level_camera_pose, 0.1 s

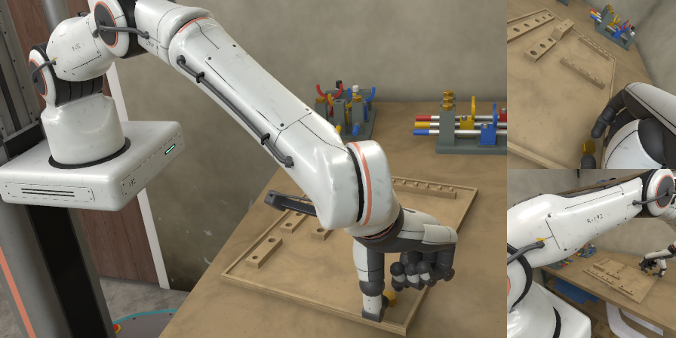R 130 522 618, 0 100 0, 63 0 78, 16, tips 24 41 154, 24 93 156, 9 62 105, -14 57 94, -30 55 85. Base. Camera 541, -6 42 90, 99 13 0
R533631405500600500563500578016t500500500i500500500m500500500r500500500l500500500 B500500500

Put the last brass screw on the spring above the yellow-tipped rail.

R533632405500600500563500578016
